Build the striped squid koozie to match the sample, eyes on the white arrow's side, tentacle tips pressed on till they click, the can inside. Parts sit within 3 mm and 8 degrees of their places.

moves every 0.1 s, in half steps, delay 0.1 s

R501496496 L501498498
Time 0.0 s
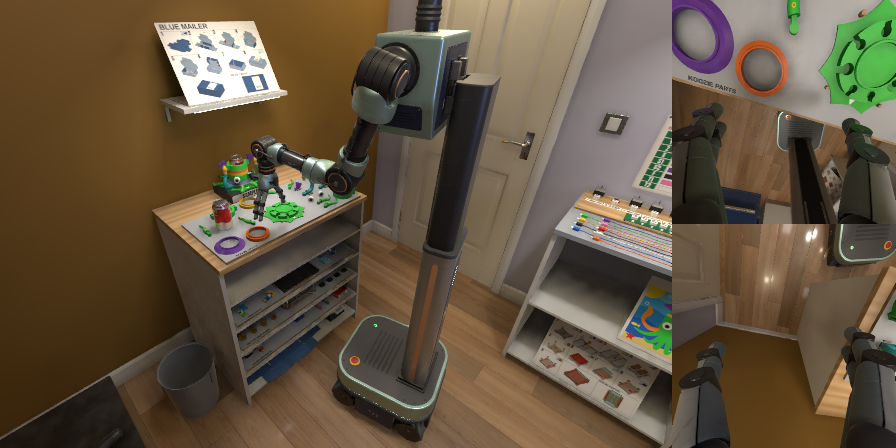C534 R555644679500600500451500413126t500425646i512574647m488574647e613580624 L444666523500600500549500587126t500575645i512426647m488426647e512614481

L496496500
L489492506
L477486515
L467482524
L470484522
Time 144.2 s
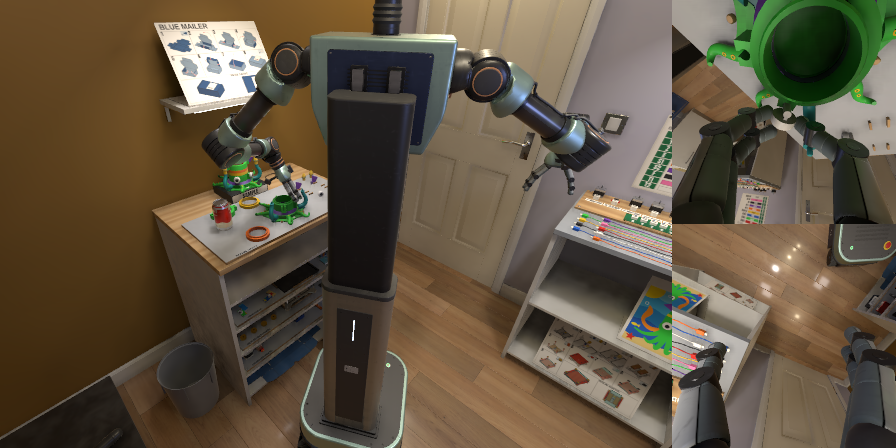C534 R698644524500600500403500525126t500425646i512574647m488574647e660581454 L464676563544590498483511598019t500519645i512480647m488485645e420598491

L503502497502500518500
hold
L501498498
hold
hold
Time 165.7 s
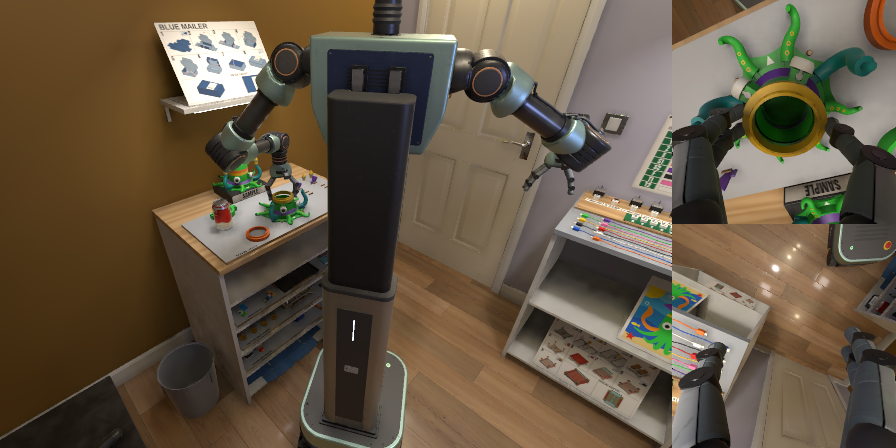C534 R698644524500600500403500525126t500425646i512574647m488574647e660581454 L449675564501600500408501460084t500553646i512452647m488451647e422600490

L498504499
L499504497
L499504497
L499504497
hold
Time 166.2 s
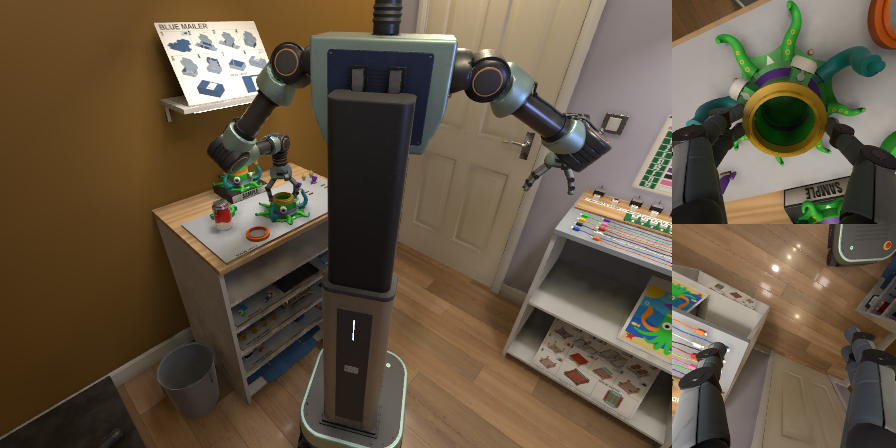C534 R698644524500600500403500525126t500425646i512574647m488574647e660581454 L449676564501600500408501460084t500553646i512452647m488451647e424601490

L499502497
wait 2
Lt500489500i500509500m500508500
Lt500496500i500503500m500503500
Lt500501500i500499500m500499500
Lt500502500i500498500m500498500
Lt500503500i500497500m500497500
Lt500504500i500496500m500496500
Lt500504500i500494500m500494500
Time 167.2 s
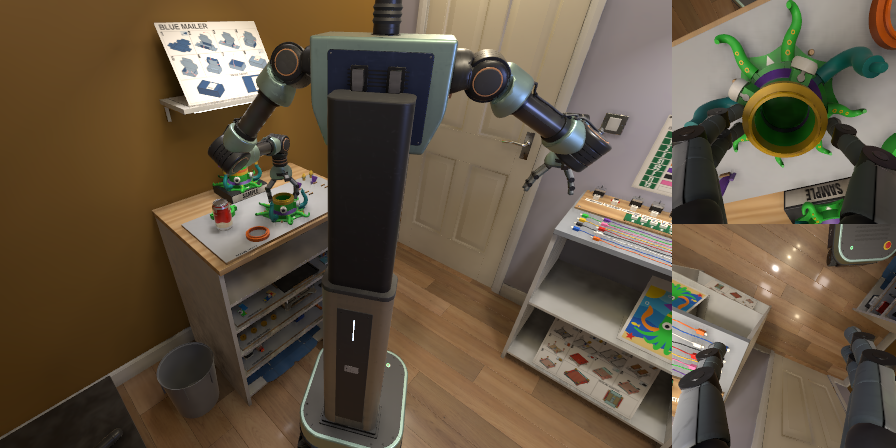C534 R698644524500600500403500525126t500425646i512574647m488574647e660581454 L449677564501600500408501460090t500556645i512449647m488448647e424601490

Lt500502500
Lm500497500
hold
L498496499
L498490499
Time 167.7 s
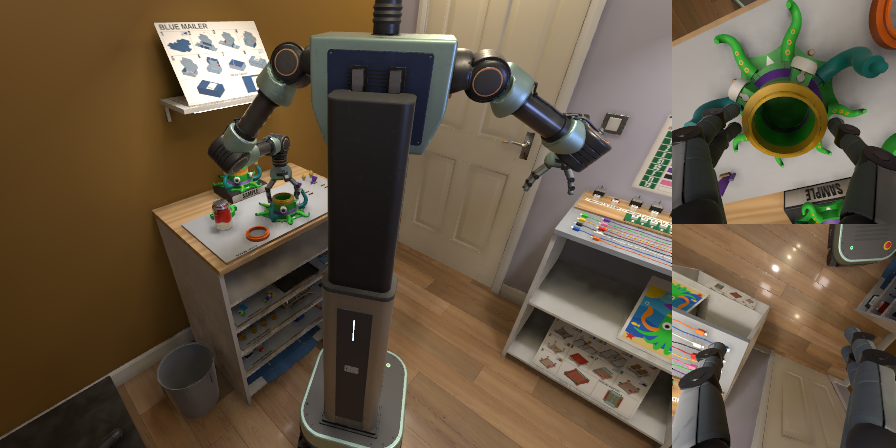C534 R698644524500600500403500525126t500425646i512574647m488574647e660581454 L449677564501600500408501460098t500558645i512444647m488443647e424601490

L499482497
L499468497
L498456499
L498460499
L499476497
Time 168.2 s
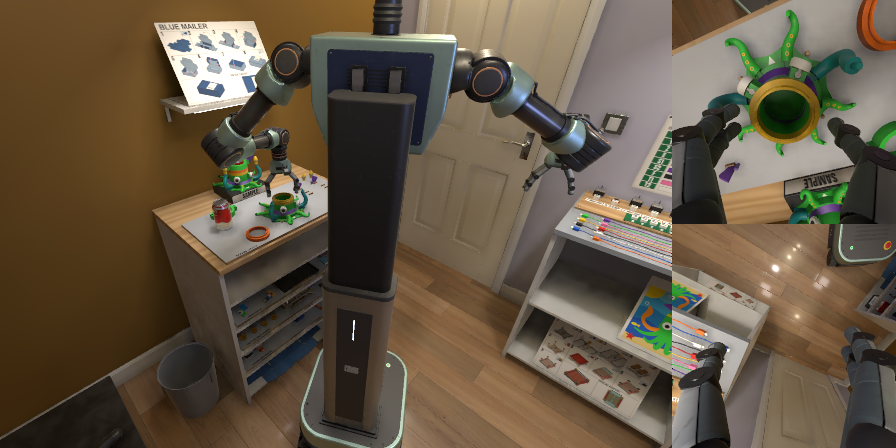C534 R698644524500600500403500525126t500425646i512574647m488574647e660581454 L449668564501600500408501461098t500558645i512444647m488443647e418596492

L499488497
hold
hold
hold
B502500505
B508500519
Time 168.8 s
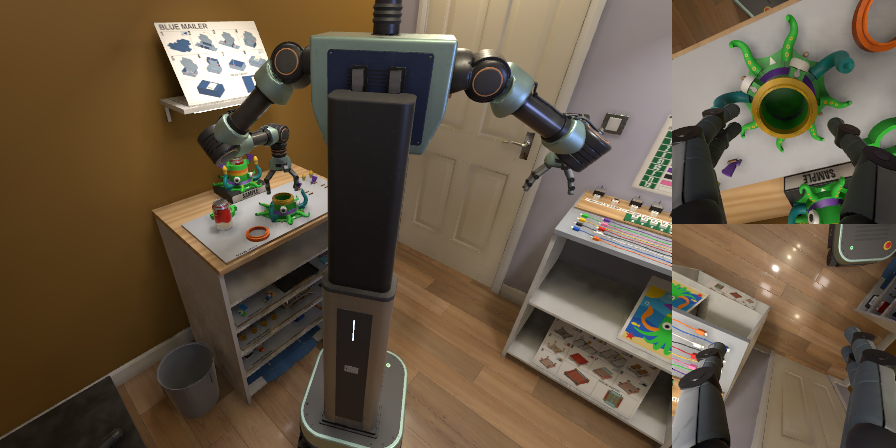C534 R698644524500600500403500524126t500425646i512574647m488574647e660581455 L449667564501600500408501460098t500558645i512444647m488443647e417595492

B516501537
B522501549
B524501554
B521501549
B515501537
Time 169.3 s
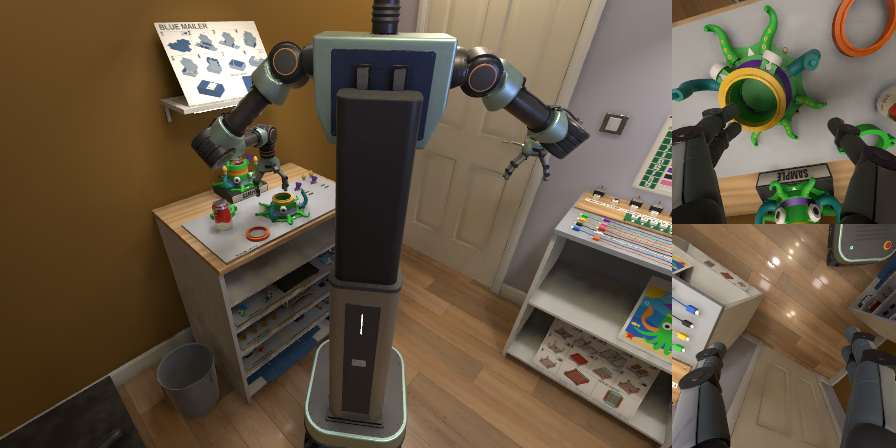C534 R687645560500600500400500509126t500425646i512574647m488574647e660581488 L435667560501600500416501446098t500558645i512444647m488443647e414595483

B507500518
hold
hold
hold
hold
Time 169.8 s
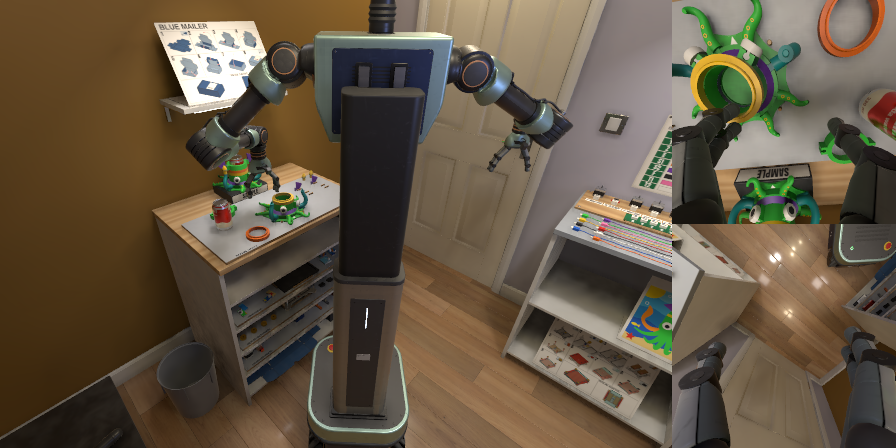C534 R683644569500600500400500504126t500425646i512574647m488574647e660580494 L431667556501600501418501442098t500558645i512444647m488443647e414594480

hold
hold
hold
hold
hold
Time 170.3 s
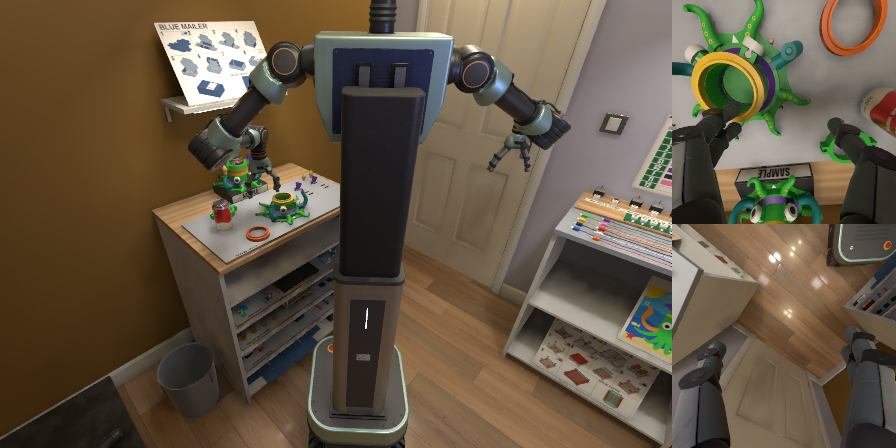C534 R682644570500600500400500504126t500425646i512574647m488574647e660581494 L431667558501600500418501442098t500558645i512444647m488443647e414595481

L508500490t500501500i500498500m500498500
L519502484500502500500t500502500i500497500
L536506469500504500500m500498500
R498498499 L551510453500506500500
L561512438500508500500
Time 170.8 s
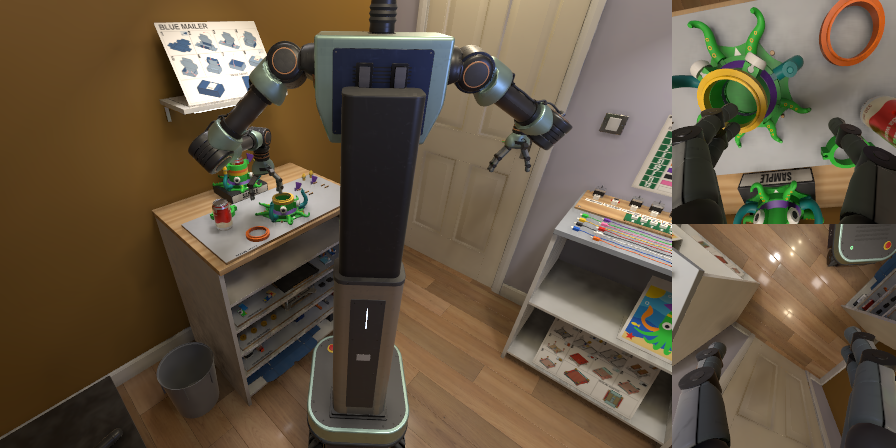C534 R683644570500600500400500504126t500425646i512574647m488574647e660581494 L437668553501600500417501444101t500560645i512441647m488442647e417597475

L565514427500512500500
L543514423500512500500
L509516422500512500500
L467518425500512500500
L435520429500512500500
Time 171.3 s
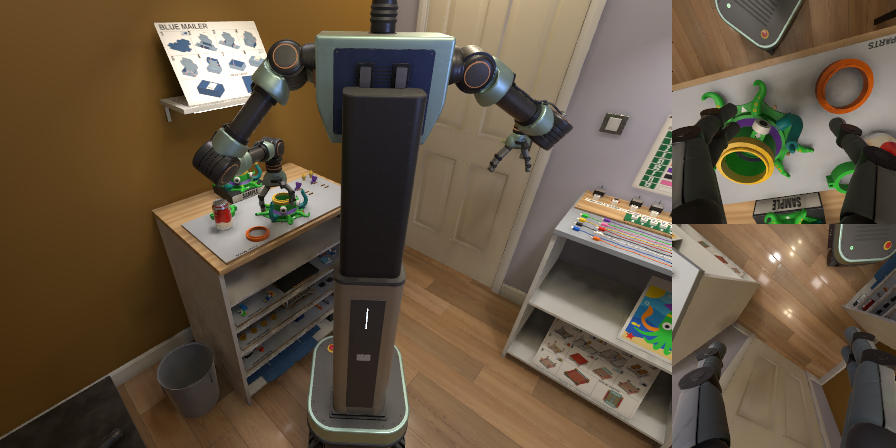C534 R683644570500600500400500504126t500425646i512574647m488574647e660581494 L447672533500600501412500453102t500560645i512441647m488441647e417591460

L425524440500510500500
L431530451498508499500
L452536464498506499500
L472538478
L488530487
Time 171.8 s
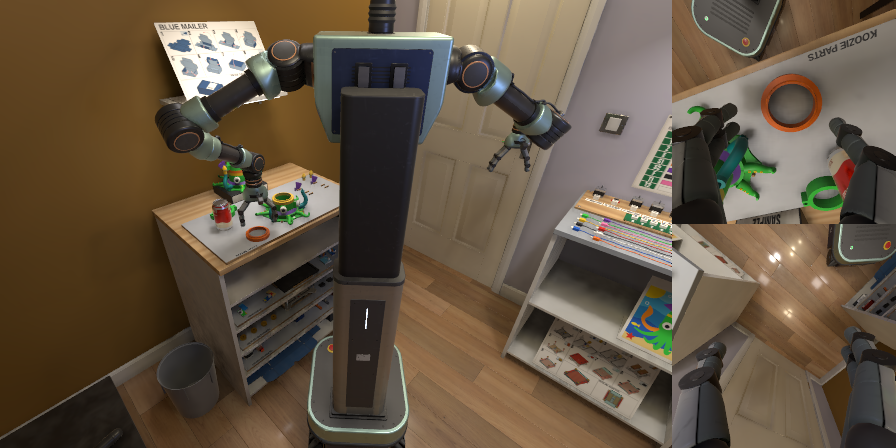C534 R682644570500600500400500504126t500425646i512574647m488574647e660581494 L430681520500600500408500460102t500560645i512441647m488441647e406575461

L494520493
L497510497
hold
hold
hold
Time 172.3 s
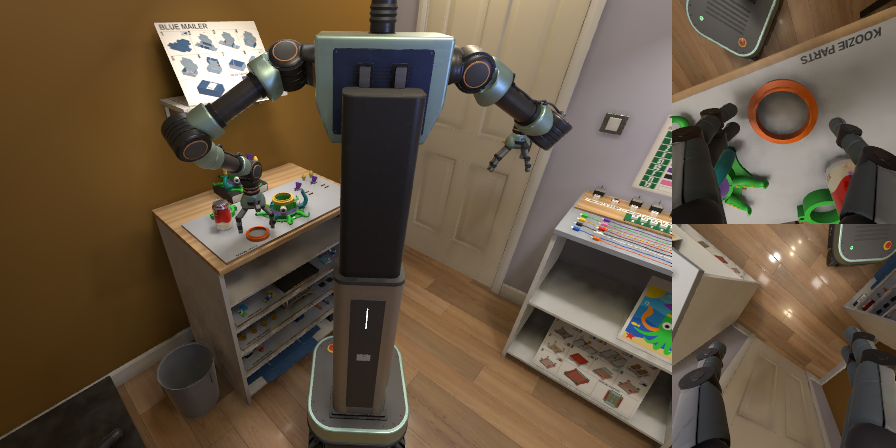C534 R682644570500600500400500504126t500425646i512574647m488574647e660581494 L429685519500600500408500460102t500560645i512441647m488441647e408578459

L500506500502500501500
L500516500
L500524500
L498526499
L498520499
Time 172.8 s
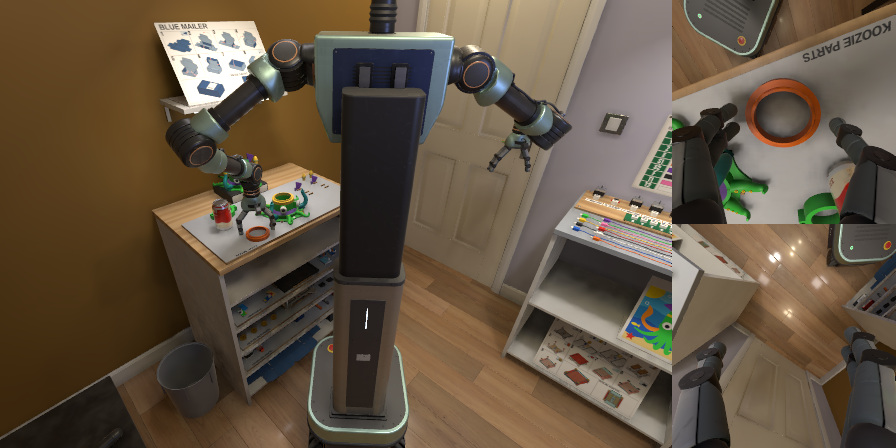C534 R683644570500600500400500504126t500425646i512574647m488574647e660581494 L429689519500600500408500460102t500560645i512441647m488441647e414585457

L499512497
L499506497
hold
hold
Lt500494500i500504500m500504500
Lt500493500
